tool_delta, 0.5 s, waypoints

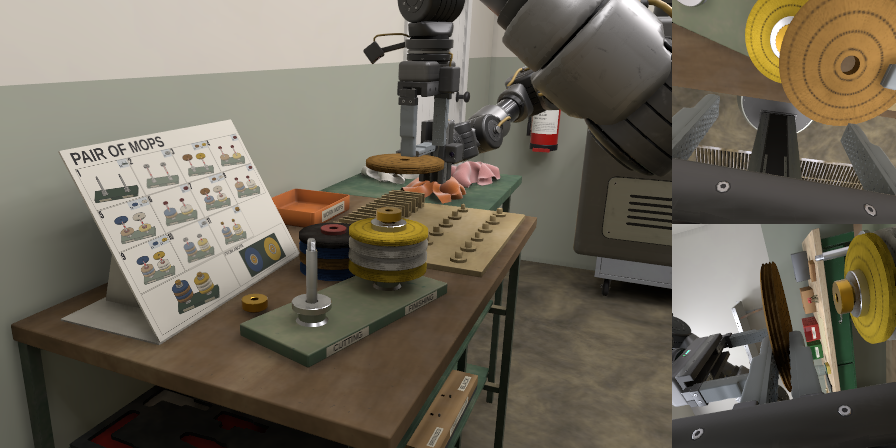R 138 185 1029, -51 0 -86, 0 100 0, 11. L 136 141 921, 0 100 0, 51 0 86, 110. Camera 405, 0 28 96, 100 0 0

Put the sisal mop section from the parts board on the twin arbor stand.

R499500548499500500489 L501499500500500500500
